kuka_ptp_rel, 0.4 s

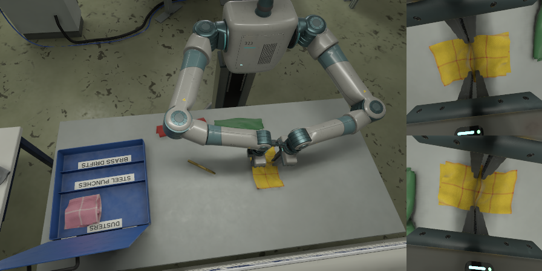R joints 87 25 -101 107 84 -74 -4, 547 -42 916, 0 9 -100, 100 -5 0, 3. L joints 77 28 -87 107 78 -85 -14, 553 62 915, 0 -8 -100, -100 5 0, 10. Torso joints 758. Base. Camera 939 -376 2045, -45 8 -89, 12 99 4

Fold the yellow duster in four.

R: PTP_REL {A1 2.03, A2 0.29, A3 1.61, A4 0.89, A5 2.38, A6 -1.82, A7 0.16}
R: GRIP(0.0)
L: PTP_REL {A1 2.01, A2 0.17, A3 1.50, A4 0.95, A5 2.40, A6 -1.90, A7 0.59}
L: GRIP(5.5)
